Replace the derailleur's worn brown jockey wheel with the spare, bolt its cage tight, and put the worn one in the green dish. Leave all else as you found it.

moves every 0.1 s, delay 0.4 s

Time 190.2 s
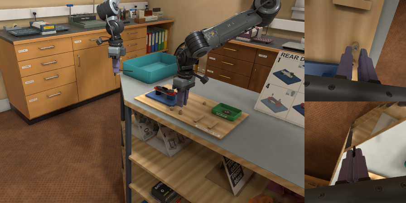C527 R460609535500600500517500599004e462508602 L537625482500600500431500428015e606524488

L499518501
L500509500
L500504499
hold
L500500500
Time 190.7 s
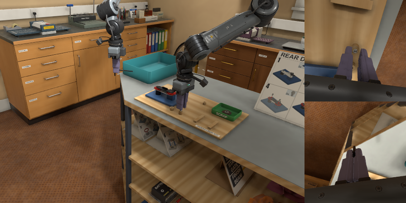C527 R460609535500600500517500599004e462508602 L537630482500600500431500428015e603525491

L501500499500500500484
hold
L500500500
hold
hold
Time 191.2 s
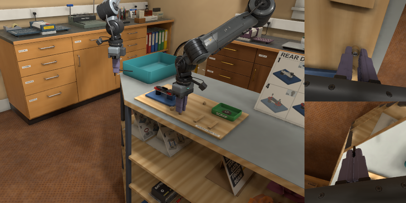C527 R460609535500600500517500599004e462508602 L537632482500600500431500428015e602526491

hold
L500495500
L500488500500499500500
L500480500500491500500
L499474501500482500500
L499472504500472500500
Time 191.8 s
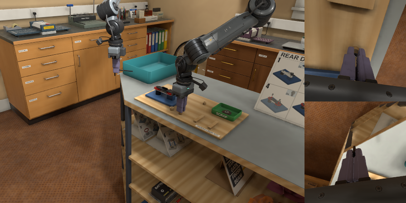C527 R460609535500600500517500599004e462508602 L537632482500600500431500428008e602526491

L497472508500465500500
L496480513500461499500
L495489517501459500500
L494496521501459500500
L494499522500459499500
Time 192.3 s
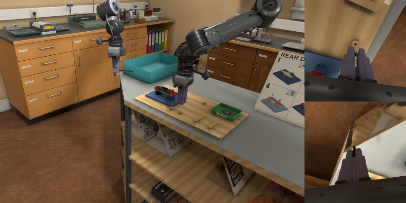C527 R460609535500600500517500599004e462508602 L537619483499600500458499409008e609527491

L493500522500459500500
L493500522500459500500
L494501522500459500500
L493501522500460500500
L494500521500460500500
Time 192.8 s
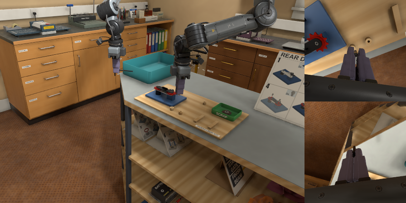C527 R460609535500600500517500599004e462508602 L534614492500600500527500404008e608533499

L494500521500460500500
L494501520500461500500
L494501517499464500500
L497503511499472500500
L499505505500481500500
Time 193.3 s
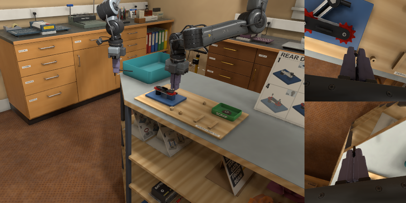C527 R460609535500600500517500599004e462508602 L530614504500600500587500451008e607540515

L500504501500491500500
L499501500
hold
hold
L500505500
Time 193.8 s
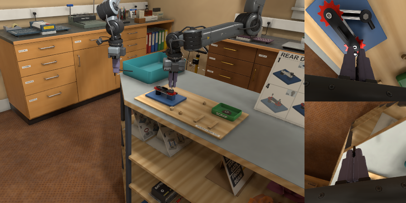C527 R460609535500600500517500599004e462508602 L528616512500600500600500508008e609543526

L500509500
L500508499
L500505500500499501500
L500504501
L500504501
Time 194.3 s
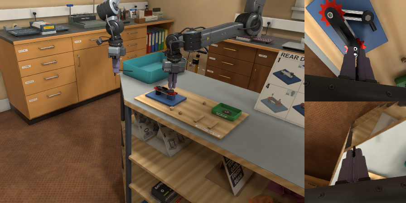C527 R460609535500600500517500599004e462508602 L528618512500600500599499510008e609543526

hold
hold
hold
L500501500
L500502500500503500500
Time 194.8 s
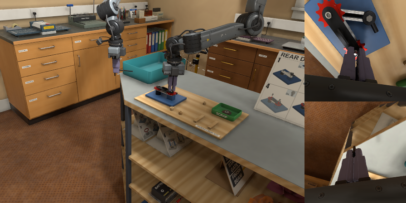C527 R460609535500600500517500599004e462508602 L528620512500600500599500511008e609543524

L500502500500517500500
L500500500500532500500e494494481
L500500500500545500500
L500500500500555500500
L500500500500558500500
L500500500500558500500
L500500500499559500500
